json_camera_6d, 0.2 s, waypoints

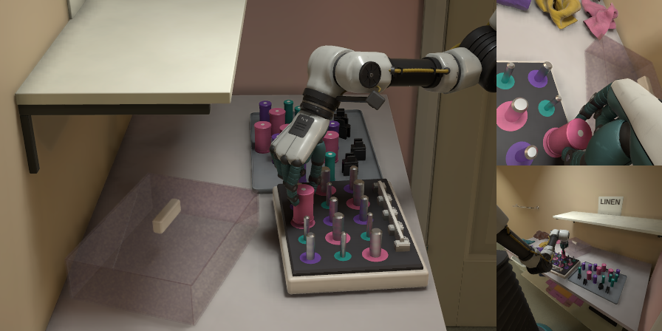R 95 48 1432, 4 88 48, -67 38 -64, 18, tips 15 24 124, 15 69 125, 6 45 62, -10 43 56, -22 42 51. Base. Camera 826, -3 -88 -47
{"arm": {"position": [0.095, 0.048, 1.432], "rotation": [0.741, 0.293, -0.604, -0.670, 0.379, -0.638], "gripper": 0.018, "thumb": [0.015, 0.024, 0.124], "index": [0.015, 0.069, 0.125], "middle": [0.006, 0.045, 0.062], "ring": [-0.010, 0.043, 0.056], "little": [-0.022, 0.042, 0.051]}, "base": [0.000, 0.000, 0.000]}

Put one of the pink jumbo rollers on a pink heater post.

{"arm": {"position": [0.095, 0.054, 1.435], "rotation": [0.741, 0.295, -0.603, -0.670, 0.378, -0.639], "gripper": 0.003, "thumb": [0.016, 0.032, 0.123], "index": [0.016, 0.063, 0.124], "middle": [0.006, 0.045, 0.063], "ring": [-0.010, 0.044, 0.056], "little": [-0.022, 0.042, 0.051]}, "base": [0.000, 0.000, 0.000]}
